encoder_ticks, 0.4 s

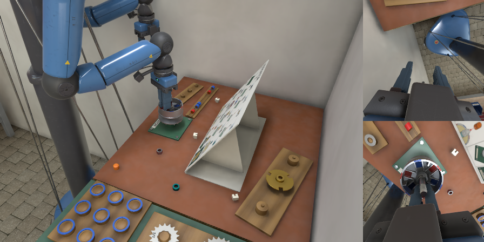R joints -23 -24 127 -3 -103 -4, 275 -147 109, 2 -5 -100, 44 -89 6, 12. L joints -12 -28 141 0 -113 -48, 250 180 175, 2 0 -100, -86 -50 -1, 49. Torso joints 840. Base. Camera 170 -992 704, 15 77 -62, 98 -18 1
1786,1778,3489,2010,877,2002,12,1912,1734,3654,2047,766,1503,49,840,0,0,2048

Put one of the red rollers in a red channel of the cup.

1789,1775,3487,2010,886,1968,10,1911,1734,3654,2047,766,1504,49,840,0,0,2048
